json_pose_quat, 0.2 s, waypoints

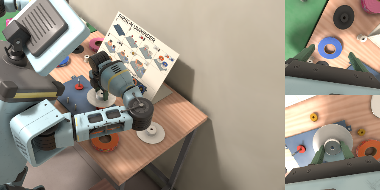R 455 -101 953, 14 -1 -99, -7 -100 0, 51. L 538 320 960, 0 0 -100, 35 -94 0, 110. Base. Camera -331 -908 2054, 58 43 -69, 70 -70 15
{"right": {"position": [0.455, -0.101, 0.953], "rotation": [0.003, 0.997, -0.034, 0.070], "gripper": 0.051}, "left": {"position": [0.538, 0.320, 0.960], "rotation": [0.001, -0.984, -0.175, 0.001], "gripper": 0.110}, "base": [0.000, 0.000, 0.000]}

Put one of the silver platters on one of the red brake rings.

{"right": {"position": [0.455, -0.101, 0.943], "gripper": 0.041}}
